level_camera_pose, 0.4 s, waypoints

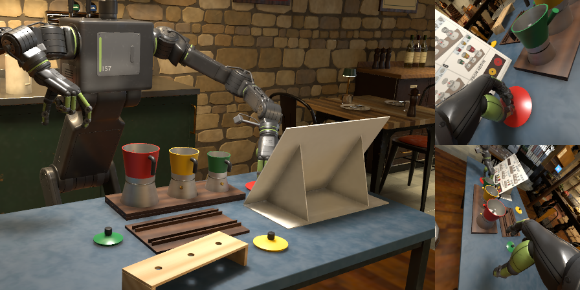R -370 317 1345, 0 100 0, 100 0 -1, 85, tips 15 -3 124, 24 96 125, 6 97 125, -10 40 66, -21 39 59. L 172 535 1629, 0 100 0, 2 0 100, 11, tips 15 -35 124, 23 -60 125, 6 -61 125, -10 -40 64, -21 -39 58. Base. Camera 567, 2 26 97, 100 -6 0
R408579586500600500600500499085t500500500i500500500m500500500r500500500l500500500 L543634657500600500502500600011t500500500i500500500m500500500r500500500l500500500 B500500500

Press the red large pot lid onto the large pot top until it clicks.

R408579586500600499600500499086i500501500m500501500 L543633657500600500503500600000t501486495i499507498m500506497r500500498l500499499
